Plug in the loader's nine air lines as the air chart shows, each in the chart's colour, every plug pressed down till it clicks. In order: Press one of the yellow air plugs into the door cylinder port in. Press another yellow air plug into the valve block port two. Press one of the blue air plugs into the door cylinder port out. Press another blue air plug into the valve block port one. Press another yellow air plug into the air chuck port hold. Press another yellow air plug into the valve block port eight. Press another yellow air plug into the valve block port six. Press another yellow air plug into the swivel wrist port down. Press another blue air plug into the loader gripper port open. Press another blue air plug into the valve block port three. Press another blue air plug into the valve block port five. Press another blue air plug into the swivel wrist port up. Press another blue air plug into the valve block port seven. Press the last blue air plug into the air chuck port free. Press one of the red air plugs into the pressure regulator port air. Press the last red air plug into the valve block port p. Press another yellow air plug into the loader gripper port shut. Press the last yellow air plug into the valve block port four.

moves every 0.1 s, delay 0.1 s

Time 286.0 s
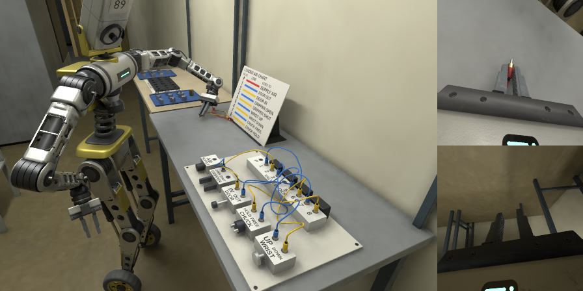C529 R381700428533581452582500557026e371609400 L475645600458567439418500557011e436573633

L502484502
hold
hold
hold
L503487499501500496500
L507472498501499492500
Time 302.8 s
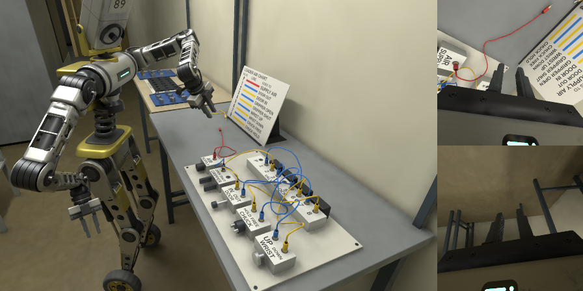C529 R381700428533581452582500557026e371609400 L494607508540587529551452572024e466542560

L505505536513506511500e501500516
L505505536512507512500e501501515
L505505535511507512500e501502516
L505507535511506512500e501503515
L505509535511506513500
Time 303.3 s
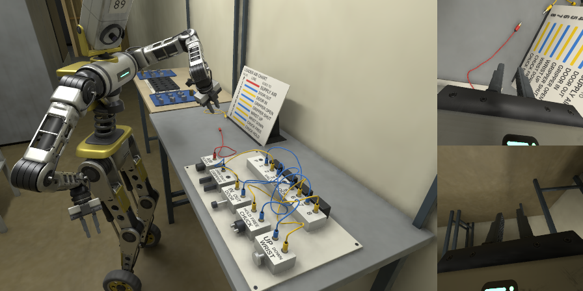C529 R381700428533581452582500557026e371609400 L497610527526586545570451552024e467543570

L505510535511506513500
L505512534510506513500
L505514533509506514500
L504518531509506515500
L504520529508506514500
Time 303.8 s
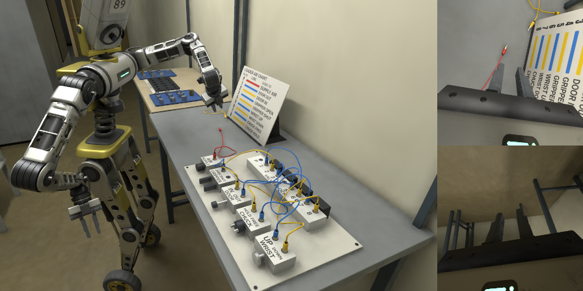C529 R381700428533581452582500557026e371609400 L500617546510581558586464535024e468548577

L504524526508506514500
L504527523508506515500e504518495
L503529521507505516500e504520493
L503529519506505515500e503521493
L502529515505504513500
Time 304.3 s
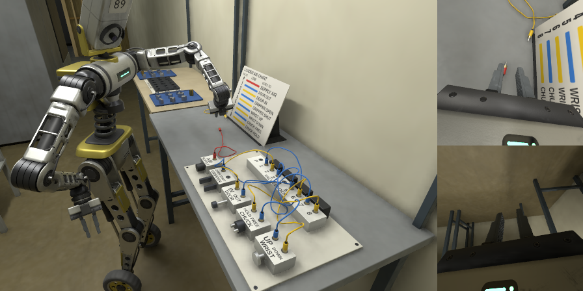C529 R381700428533581452582500557026e371609400 L502633561493571570597489520024e471560576

L501526510504503511500
L501522506503502507500
L500518502501502503500
L500510500500501501500
hold
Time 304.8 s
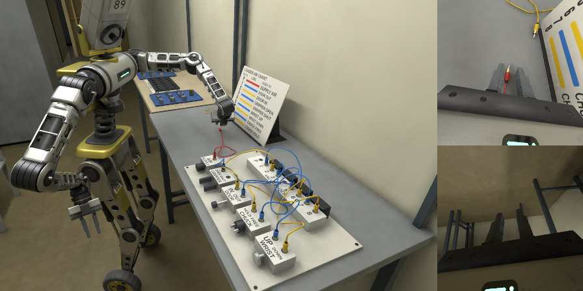C529 R381700428533581452582500557026e371609400 L502643564487567573599501516024e471569572

hold
L500500500
L500502500
L500512500500497500500
L499522501500495500500
L499522501
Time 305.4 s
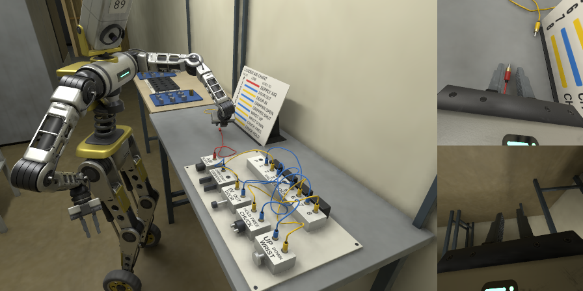C529 R381700428533581452582500557026e371609400 L502646564486567573598500518024e471571571

L499515500
L500507500
L500502500
hold
L500502500500500500476
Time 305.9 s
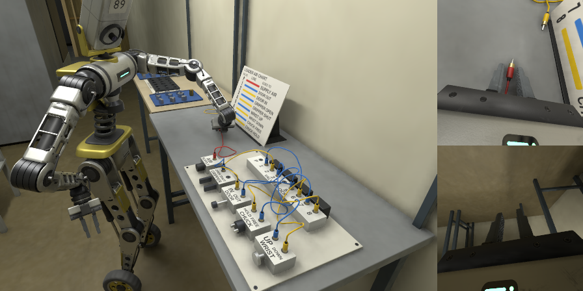C529 R381700428533581452582500557026e371609400 L502652564484566573598500521024e471576569

hold
hold
hold
L500501500
L500494500499500500500
L500484500
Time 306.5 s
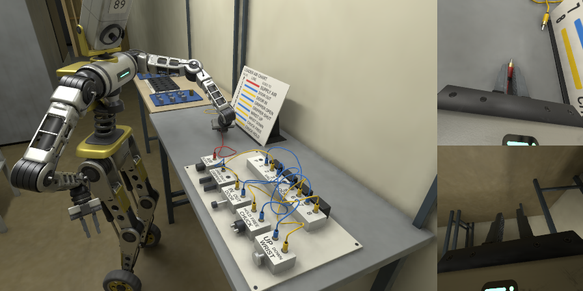C529 R381700428533581452582500557026e371609400 L502652564484566573598500521011e471576569

L501469497e502477504
L501462494e501473503
L501474495
hold
hold
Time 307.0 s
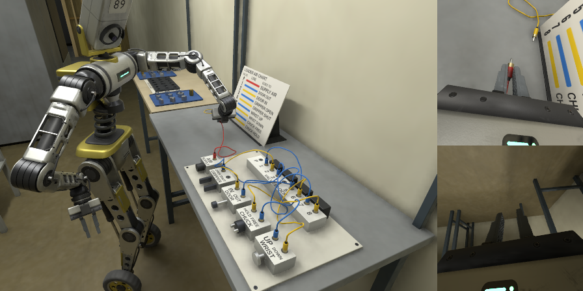C529 R381700428533581452582500557026e371609400 L502638562484567573598500521011e471567571

hold
L502489495497500497500
L505478489494499494500
L509471481491499491500
L511468475488498489500
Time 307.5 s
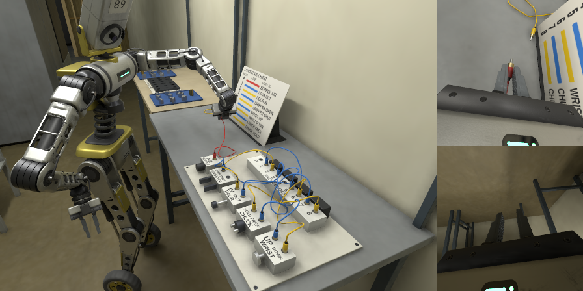C529 R381700428533581452582500557026e371609400 L504631557490574567597494522011e471561574

L513467472487497488500e496475504
L513468471486497488500e497478501
L514472467486498489500e497482497
L516476465486498489500
L517481463486497490500
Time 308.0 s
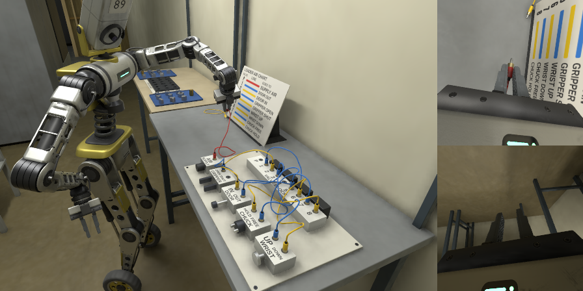C529 R381700428533581452582500557026e371609400 L511616542503588548594481529011e469551574

L518485461486496490500
L518488460485496490500
L518490460485497490500
L519492460485497491500
L519494459484497491500e500502484
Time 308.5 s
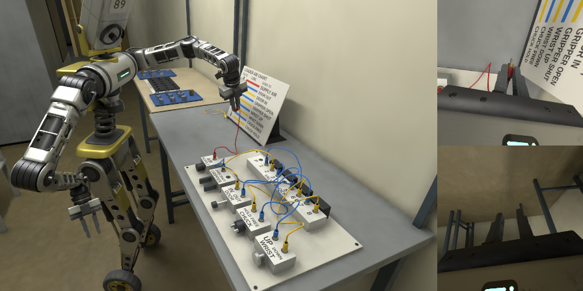C529 R381700428533581452582500557026e371609400 L522608518519596520586474543011e469550565

L519496458484496492500e498503484
L519496458484496492500e499506482
L519498458483497492500e500508483
L519500459483497493500e499510482
L519502459483497494500
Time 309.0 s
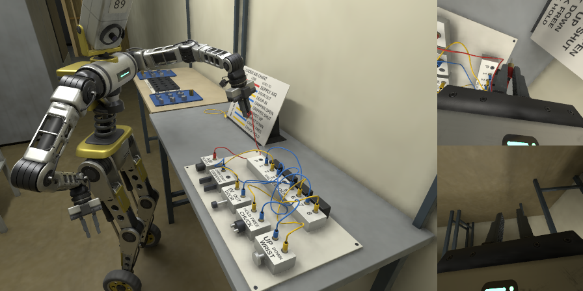C529 R381700428533581452582500557026e371609400 L532606495532594492579478557011e469554555

L518504459483497494500
L518510460483497494500
L517517463483497494500
L513529472483497495500
L509537482483497495500
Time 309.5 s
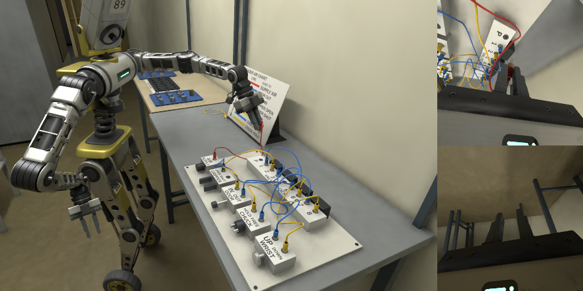C529 R381700428533581452582500557026e371609400 L541614475542584466574491567011e467565545

L506539491485498496500
L502535496488499498500e502522515
L500528499493499499500e502515506
L500520500
L500511500
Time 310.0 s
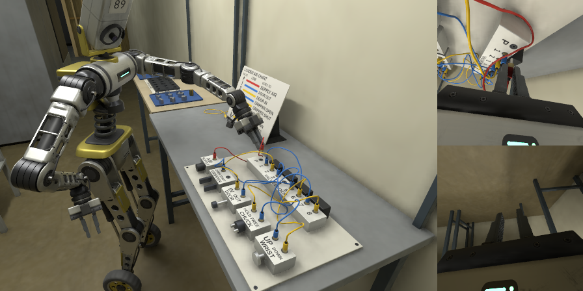C529 R381700428533581452582500557026e371609400 L542630472546575453572500570011e468575550

L500503500
hold
hold
L500508500
L500515500
L500516500
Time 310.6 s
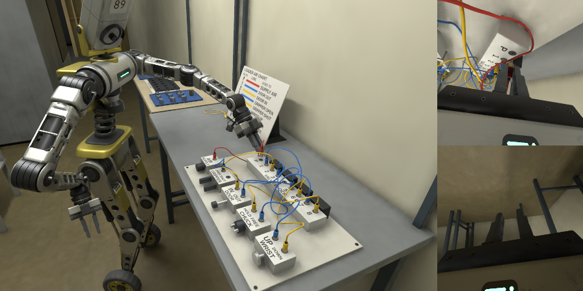C529 R381700428533581452582500557026e371609400 L542634472546575453572500570011e467578549

L500512500
hold
L500504500500500500500
L500503500
hold
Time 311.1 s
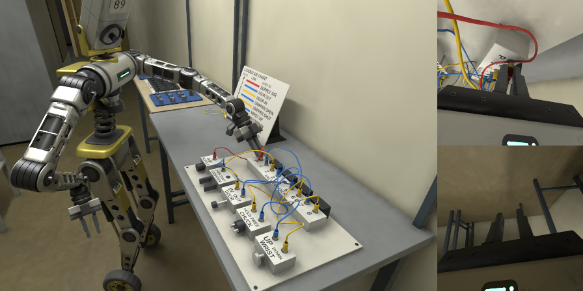C529 R381700428533581452582500557026e371609400 L542637472546575452572500570011e466581548

L500503500
L500507500
L500511500
L500513500
L500515500
L500514500
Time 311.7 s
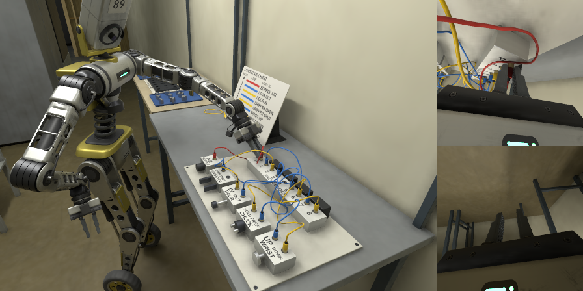C529 R380700428533581452582500557026e371609400 L542638472547574452572500570011e466582547

hold
hold
L499506501
L498501501502500502515
L498500501
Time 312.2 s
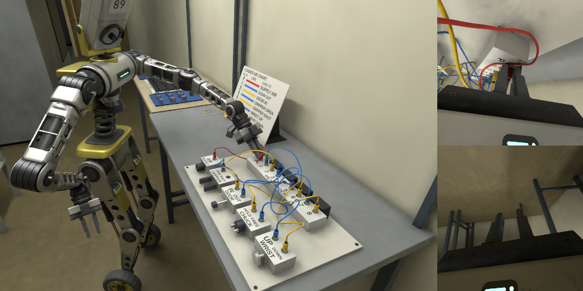C529 R381700428533581452582500557026e371609400 L543639472547574452572500570012e466582547

hold
hold
L500498501
L496488505
L491476512501501499500
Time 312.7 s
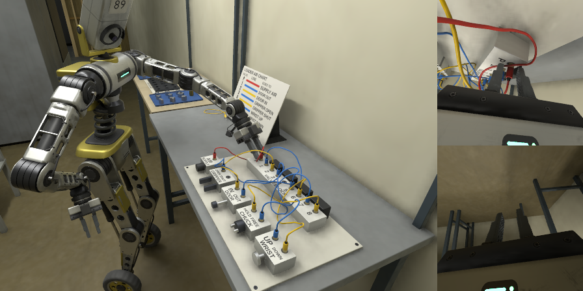C529 R381700428533581452582500557026e371609400 L542638473546575453572500570026e466582547

L489464517503503497500e512467536
Re501500500 L491455520507505495500e508461531
L494450520510506494500e504461523
L496450520512507493503e500464519
L496453525513508493500e498466520
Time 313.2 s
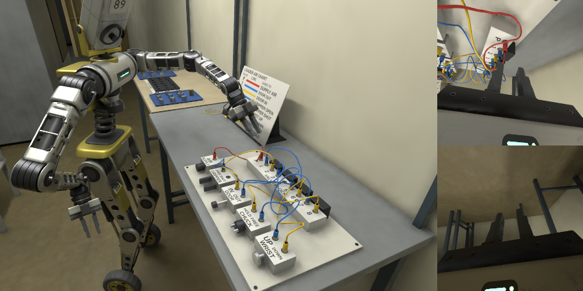C529 R381700428533581452582500557026e371609400 L538616482549576458576486563026e471564564

L493458531513508493495e495467527
L489469540513508494500
L485480547513508494500
L482489551513509494500
L481494552513509494500e485485545
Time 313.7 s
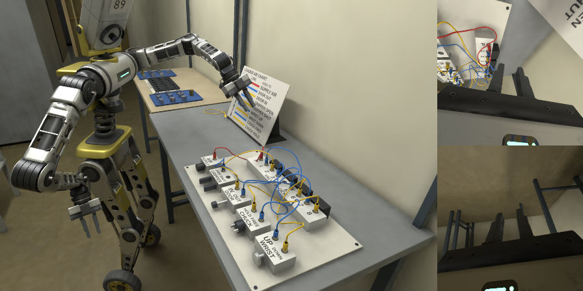C529 R381700428533581452582500557026e371609400 L532598503554578469581462545024e468549581

L481499553514508495500e483487542
L480502552514508495500e481491541
L480504552514508495500e479494540
L479506552514508496500
L479507552514508497500
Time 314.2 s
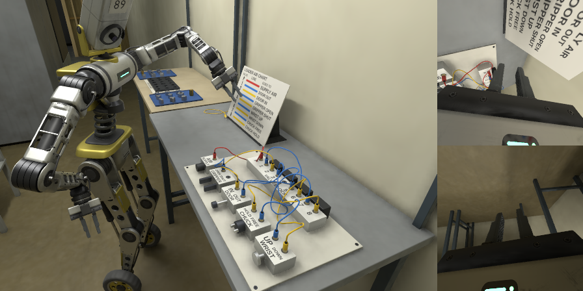C529 R381700428533581452582500557026e371609400 L521598532558579480581445520024e459543604

L480509552515508497500
L480510551515509497500
L479510552515508497500e468508535
L479510552514508497500e465511533
L480511551514508498500
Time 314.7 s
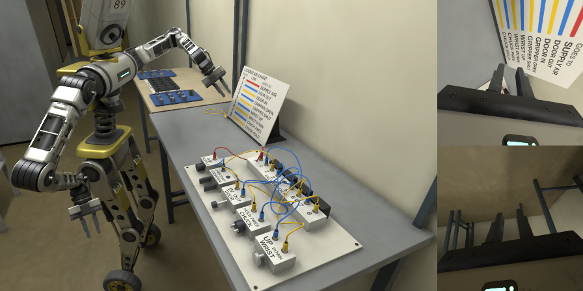C529 R381700428533581452582500557026e371609400 L510603560562578491578438492024e443546625

L481512550515508498500e462526530
L482512551515508499500e460532527
L484512552515507499500e458534523
L486512553515507499500
L487512553515508500500
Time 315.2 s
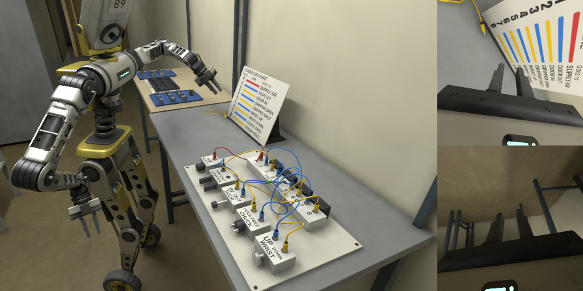C529 R381700428533581452582500557026e371609400 L500609588564577503573442464024e421561641

L489512553515508500500
L493514553515507500500e461523504
L497514554515507500500
L504514552515508501500
L510516551515508501500
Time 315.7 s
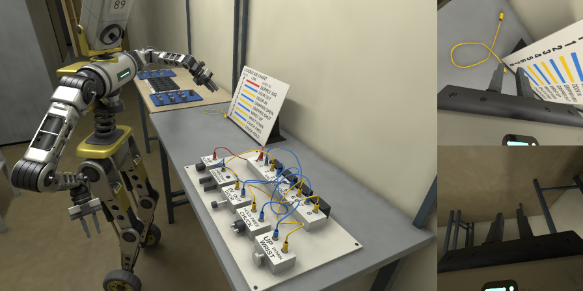C529 R381700428533581452582500557026e371609400 L497617620565574516564457436024e397574645

L521516547515507501500
L530516541515507502500
L539515532515507502500
L546514525514507502500
L548514521514507503500
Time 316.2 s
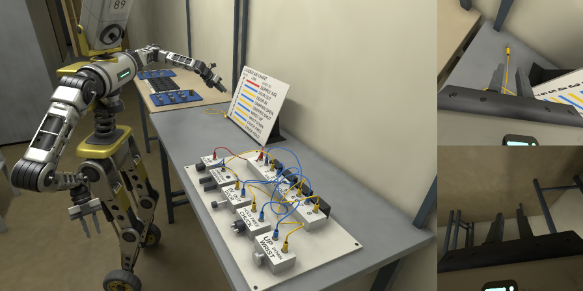C529 R381700428533581452582500557026e371609400 L512625640566571526556477421024e405570644

L547515519514506503500
L540518515512505502500
L531519511510504502500
L518519506506503501500
L508517502503501500500
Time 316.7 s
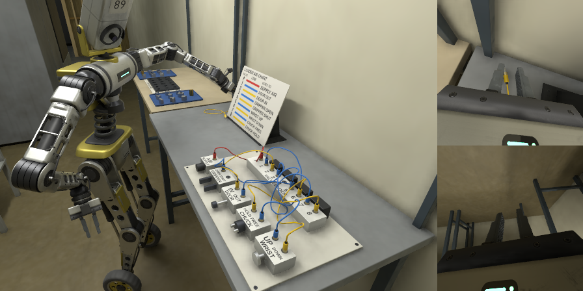C529 R381700428533581452582500557026e371609400 L533635649565567535548499412024e431566637

L502510500
L501503498
hold
hold
L500514498500502500500
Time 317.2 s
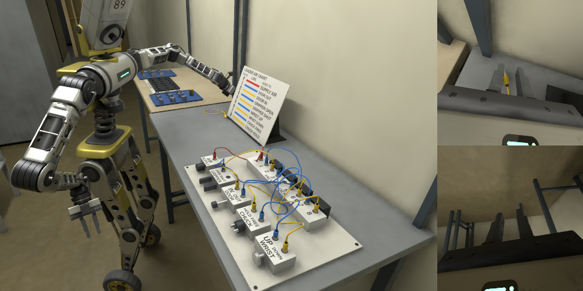C529 R381700428533581452582500557026e371609400 L534638650565567536548500412024e434567635

L499527497500503500500
L499528498
L500521499
L500515499
L500512500
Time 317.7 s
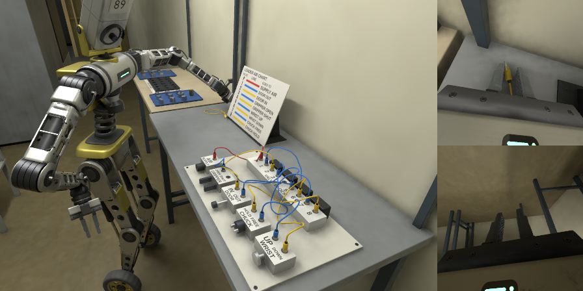C529 R381700428533581452582500557026e371609400 L533651649566567534546500411024e438572632

L500508500
hold
hold
L500502500500500501476
hold
hold
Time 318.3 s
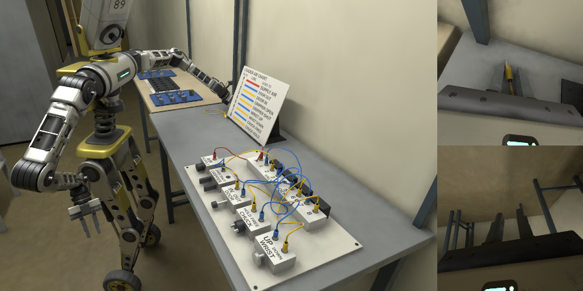C529 R381700428533581452582500557026e371609400 L533652649566567534546500411020e439573632

hold
L499500500
L499493500500500500500
L499483500
L497469499e485490510
